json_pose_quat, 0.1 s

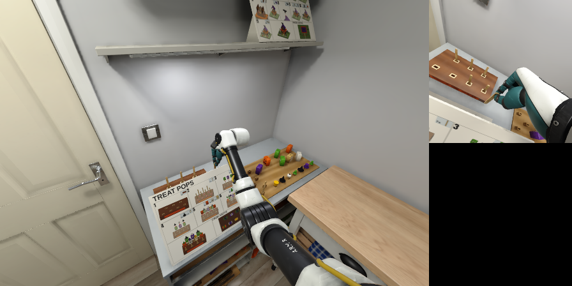R 640 -298 234, -2 15 -99, 99 13 0, 0, tips 15 39 125, 17 52 126, 6 45 62, -10 43 55, -22 41 51. Base. Head -23 33. Camera 78 -51 758, 77 -33 -55, -40 -92 -1
{"arm": {"position": [0.640, -0.298, 0.234], "rotation": [0.058, -0.658, -0.749, -0.052], "gripper": 0.000, "thumb": [0.015, 0.039, 0.125], "index": [0.017, 0.052, 0.126], "middle": [0.006, 0.045, 0.062], "ring": [-0.010, 0.043, 0.055], "little": [-0.022, 0.041, 0.051]}, "base": [0.000, 0.000, 0.000], "head": [-0.409, 0.574]}

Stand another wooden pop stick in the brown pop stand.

{"arm": {"position": [0.638, -0.290, 0.237], "rotation": [0.054, -0.658, -0.750, -0.049], "thumb": [0.018, 0.050, 0.121], "index": [0.018, 0.043, 0.123], "middle": [0.006, 0.045, 0.063], "ring": [-0.010, 0.044, 0.055], "little": [-0.021, 0.041, 0.051]}, "base": [-0.012, 0.035, 0.026]}
